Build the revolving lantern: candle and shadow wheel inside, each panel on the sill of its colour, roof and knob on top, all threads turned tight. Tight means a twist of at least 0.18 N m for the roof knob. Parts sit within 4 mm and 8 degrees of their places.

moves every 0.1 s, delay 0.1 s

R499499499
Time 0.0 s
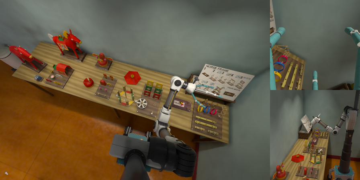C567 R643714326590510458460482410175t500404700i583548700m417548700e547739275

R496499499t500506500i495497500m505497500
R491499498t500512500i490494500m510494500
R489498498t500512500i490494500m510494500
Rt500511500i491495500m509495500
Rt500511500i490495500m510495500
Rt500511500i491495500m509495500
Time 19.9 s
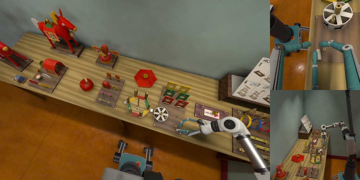C567 R576715270435576502560550562024t500481699i516509700m484509700e635652180

R506503499485517512500
R506503499485517512500
R506503498485517512500
R507503498484517513500
R506503498484516513500
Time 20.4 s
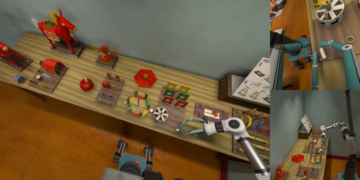C567 R578716269423564503561571535024t500481699i516509700m484509700e635652178

R506503498484516513500
R506504498485516512500
R506505498486516511500
R505506498488514510500
R503506498490511508500
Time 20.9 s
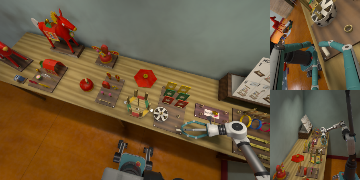C567 R580717269415552508553584509024t500481699i516509700m484509700e634652177

R502508499492508506500
R501508499495505504500
R500506499497503502500
hold
hold
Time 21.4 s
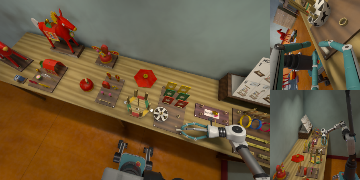C567 R581720269412546513546589494024t500481699i516509700m484509700e634652177

hold
R498505499
R499512499
R499520499
R499524500
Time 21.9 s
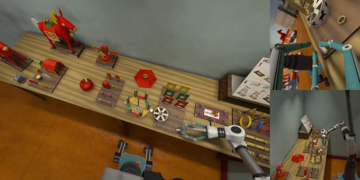C567 R581723269412546513546589493024t500481699i516509700m484509700e635653177

R498522500
R499518499500500500500
R499512499
R499507499
R499504500
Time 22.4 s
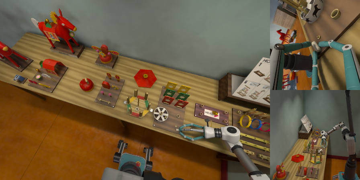C567 R581730269412546513545589494024t500481699i516509700m484509700e635655179

R499504500
hold
R498502499i502504500m500504500
Ri502505501m500506501
Rt500504500i496501501m505502501
Ri497501501
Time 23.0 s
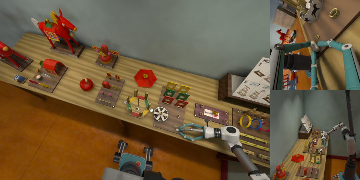C567 R581731270412546513545589494022t500481699i515506698m484506699e635656180

Rt500504501i496501501m505501501
Rt500504500i495500500m506500500
Rt500505500i499503500m501503500
Rt500506500
Rt500505500
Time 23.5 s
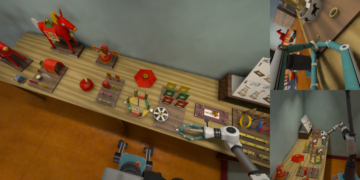C567 R581731269412546513545589494012t500489700i513504699m488504700e635656180

Rt500502499i495501499m506500499
Rt500505497i490497497m511496497
Rt500509496i485494495m516493494
Rt500510496i484494495m516494494
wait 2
R499493500
R499485500
R495471501501498498500
R489460502503496496500
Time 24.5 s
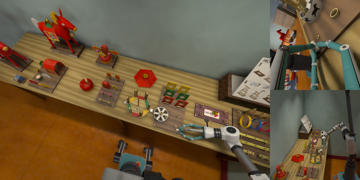C567 R580730269412546513545589493009t500492698i512504699m489504699e635655179

R480456504505493492500
R472456506507490489500
R465462508509488486500
R460468509510486484500
R457474510511485484500t500507498i484494494m516495494
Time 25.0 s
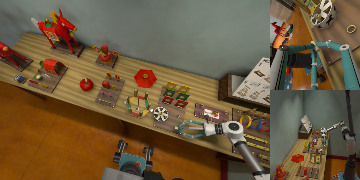C567 R572714271417556507556582506009t500492698i512504699m489504699e635653179

R457478510511485483500
R456480510511485483500e504513534
R456480510511485483500
R456480511511485483500
R457480512511485483500
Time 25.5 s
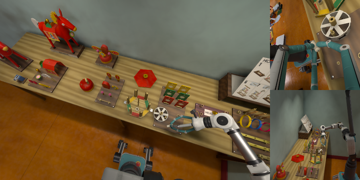C567 R558708275430571501569567528009t500492698i512504699m489504699e636657189

R458481513511485482500
R458481514511485482500
R458481514511485482500
R458481515511486483500e484495573
R459481517511485483500
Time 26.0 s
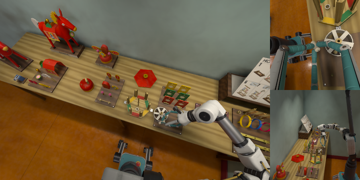C567 R541701281451587500574541553009t500492698i512504699m489504699e634661220

R460481518511485483500
R460481519512485483500
R461482519512485483500
R461482520512485482500
R462482521511485482500i484495494
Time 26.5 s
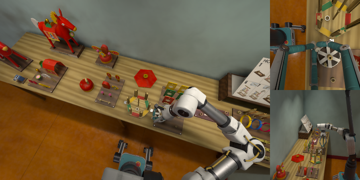C567 R529696287470595505569518571009t500492698i512504699m489504699e625655244

R462483522511485482500
R462486522511485483500e452468549
R463490523512485483500
R463495523512486483500
R465504522511486483500e455467530
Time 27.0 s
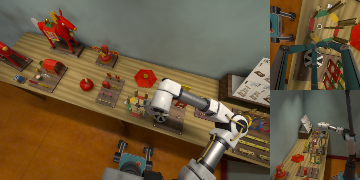C567 R516690298493598517552489585009t500492698i512504699m489504699e602641271

R467513520510487485500e457470524
R473525517509489487500
R478535514507490489500
R484540510505493492500
R489540506503495495500
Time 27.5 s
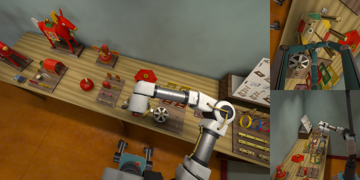C567 R506698307509595529534470589009t500492698i512504699m489504699e587635280

R494532502
R497524500
Rt500506498i483495494m517496494
R498506499
hold
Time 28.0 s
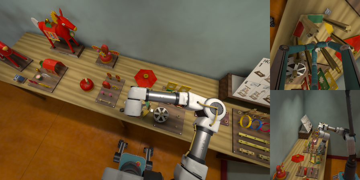C567 R504709308511595531530467590009t500492698i512504699m489504699e585639282

hold
hold
hold
R499506500
R499514500
R498524500
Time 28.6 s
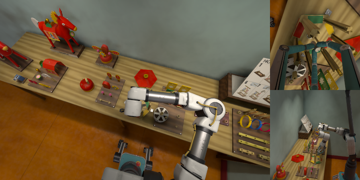C567 R504710308510595531530468590009t500492698i512504699m489504699e585640282

R498529499501500500500
R498528499
R498524499
R498519499
R498516498
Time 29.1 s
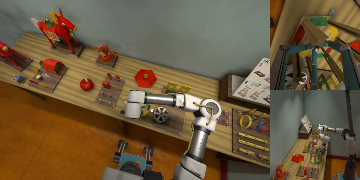C567 R504721308510594531530467589009t500492698i512504699m489504699e585646283

R499513499t500505498i482496493
R499510499
R499507499
hold
hold
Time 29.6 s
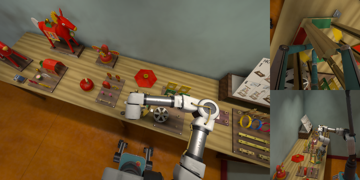C567 R504725308510594532530467589009t500492698i512505699m489504699e584648283

hold
Rt500504499i487496496m513497496
Rt500501500i496499499m504499499
Rt500499500i501500500m499500500
Rt500499500i501501500m499501500
Rt500498500i501501500m499501500
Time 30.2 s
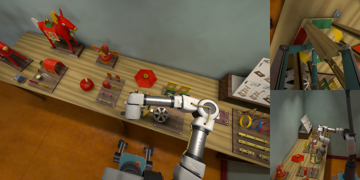C567 R504726308510594532530467589012t500491699i513505699m487505699e584648283

Rt500497500i501502500m498502500
Rt500493500i503503500m496503500
Rt500493500i503504500m497503500
Rt500495501i502502500
Ri500501500
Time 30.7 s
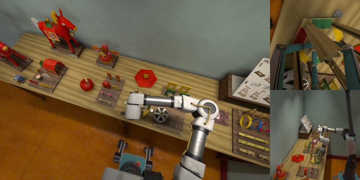C567 R504726308510594532530467589023t500483699i517509699m484508699e584648283

R499498499
R499492499m501501500
R499483499
R499471499
R499460499
R501448498
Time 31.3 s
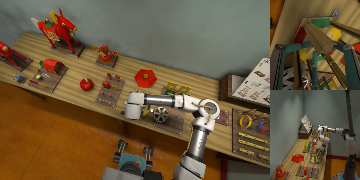C567 R504721308510594532530467590024t500482699i516509699m484509699e585644282

R504440496499500500500t500497500i502502500m497502500
R509437492499499501500t500495500i503502501m496502500
R515442487498499502500t500496500
R523457482497498502500
R530473477497498503500
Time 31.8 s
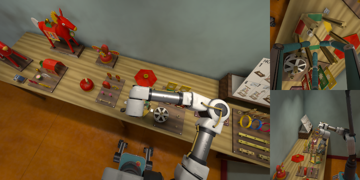C567 R507698305508595531530468590032t500477700i519511700m481511699e591634278

R541489474496497503500
R552499473495496504500
R562506479494495505500e570522441
R568510488494495506500
R567513497494496505500
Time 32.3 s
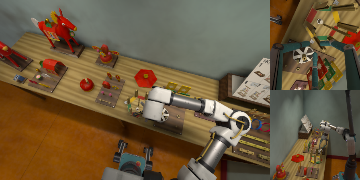C567 R525696296501597525526475593032t500477700i519511700m480511700e613639260

R562517504495496505500
R548524506496497503500
R534529505497498502500
R519528503
R509522502
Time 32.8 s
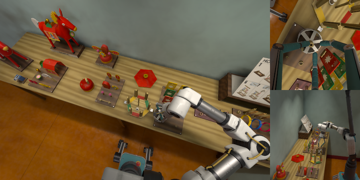C567 R545704297494598519523483596032t500477700i519511700m480511700e626649242

R503513500
hold
hold
hold
hold
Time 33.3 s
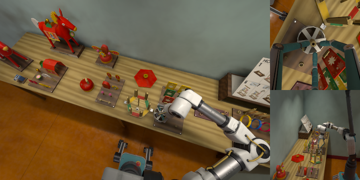C567 R547709297495598519523483596032t500477700i519511700m480511700e627651241

R498505500
R498511500
R499518500
R499521499
R499520499
R499516499
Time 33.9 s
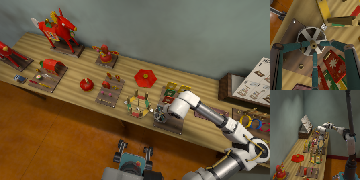C567 R547714298495598519523483596032t500477700i519511700m480511700e627653240

hold
R499504499
hold
Rt500503500i497498500m502499500
Rt500505500i495497500m504497500
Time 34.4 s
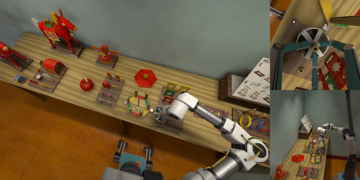C567 R547718297495598519523483596032t500477700i519511700m480511700e627655240

Rt500505500i495497500
Rt500505500i495497500m504498500
Rt500505500i495497500m504498500
Rt500505500i495497500m504498500
Rt500501499i497498498m502499499
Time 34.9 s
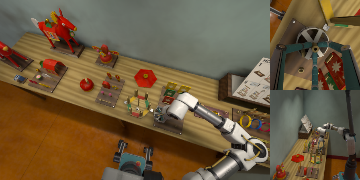C567 R547718297495598519523483596018t500485700i513507700m485508700e627655240

Rt500506498i491495496m508495497
Rt500511496i485491493m515491494
Rt500514495i482490493m518490493
hold
Rt500511496i485491494m514492494
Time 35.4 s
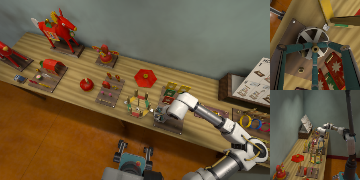C567 R547718297495598519523483596015t500486699i511507699m487508699e627655240

Rt500508497i488492495m512493495
hold
Rt500508498
Ri487493495m511493496
hold
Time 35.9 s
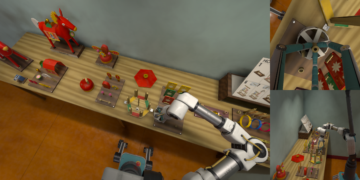C567 R547718297495598519523483596016t500486699i512506699m487508699e627655240

R499498500
R499492500e502495497
R499483500e502491498
R499469499e501486499
R499456499e499482501
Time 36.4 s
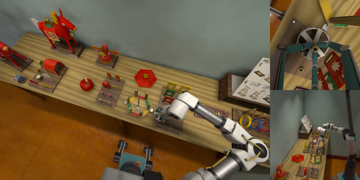C567 R547715297495598519523483596016t500485699i511506699m487507699e627652240

R497442500e497477504
R497432501e495472506
R495427502500501500500e492469509
R494425504499502500500e490469512
R492425506499503500500e486467515
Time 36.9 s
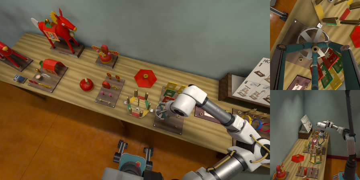C567 R546692298495598519524483596016t500485699i511506699m487507699e624641243

R490428508499504500500e483466517
R486436511499505500500e481464517
R483447515499507500500e479461515
R479464520499508499500e477467518
R474480524500510499500e475476522
